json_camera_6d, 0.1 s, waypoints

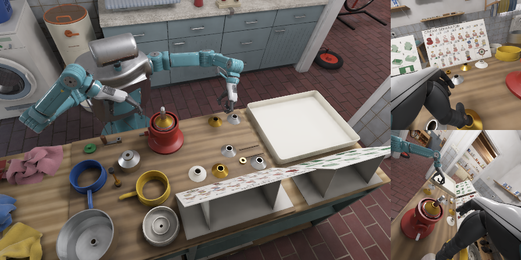R -278 -75 897, 13 61 78, 99 -4 -14, 96, tips 15 -12 123, 21 106 124, 4 106 125. L 134 -108 1150, -49 69 53, -44 -72 54, 26, tips 16 -19 107, 16 -76 107, 6 -44 75. Base. Camera 1767, 4 -61 -79
{"right": {"position": [-0.278, -0.075, 0.897], "rotation": [0.053, -0.788, 0.613, 0.990, -0.039, -0.136], "gripper": 0.096, "thumb": [0.015, -0.012, 0.123], "index": [0.021, 0.106, 0.124], "middle": [0.004, 0.106, 0.125]}, "left": {"position": [0.134, -0.108, 1.150], "rotation": [-0.754, -0.029, -0.656, -0.439, -0.721, 0.536], "gripper": 0.026, "thumb": [0.016, -0.019, 0.107], "index": [0.016, -0.076, 0.107], "middle": [0.006, -0.044, 0.075]}, "base": [0.000, 0.000, 0.000]}

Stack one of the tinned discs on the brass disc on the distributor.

{"right": {"position": [-0.278, -0.075, 0.896], "rotation": [0.053, -0.788, 0.613, 0.990, -0.039, -0.135], "gripper": 0.096, "thumb": [0.015, -0.012, 0.123], "index": [0.021, 0.106, 0.124], "middle": [0.004, 0.106, 0.125]}, "left": {"position": [0.202, -0.093, 1.215], "rotation": [-0.768, -0.045, -0.639, -0.411, -0.732, 0.544], "gripper": 0.026, "thumb": [0.016, -0.018, 0.107], "index": [0.016, -0.076, 0.108], "middle": [0.006, -0.043, 0.075]}, "base": [0.000, 0.000, 0.000]}
